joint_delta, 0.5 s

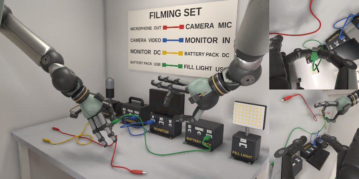R joints 85 40 -108 73 -35 49 36, 602 -109 186, -12 81 -57, -18 55 82, 34, tips 0 -27 145, 23 100 131, 0 25 147, -23 103 129. L joints 84 45 -123 115 -12 -41 -22, 561 113 100, 62 -30 -73, 75 51 42, 11, tips 0 16 128, 23 -79 145, 0 -12 130, -23 -81 144. Torso joints 861. Base. Camera -12 -515 395, 72 66 -20, 68 -74 0

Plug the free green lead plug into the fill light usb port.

R280426724303589643687501t500499500i500504496m500500500r500500500 L432470489355847729067489t500492496i500500500m500515492r500503501 T499 B500500500
